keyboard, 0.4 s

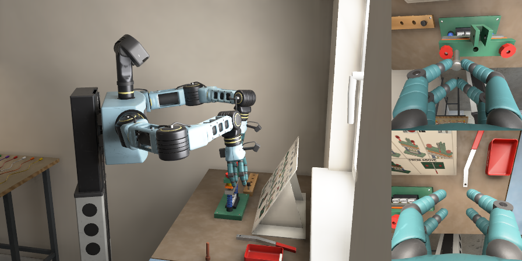R 145 590 1487, 17 99 -4, -22 0 -98, 31, tips 19 -24 131, 19 24 131, -19 24 131, -19 -24 131. L 145 560 1754, -19 98 6, -29 1 -96, 11, tips 19 13 131, 19 -14 131, -19 -6 128, -19 6 128. Base. Camera 1581, 0 26 96, 100 2 0

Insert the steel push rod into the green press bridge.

L> a8 f14 s12 q8 x11 middle 0 -2 1 ring 0 2 1
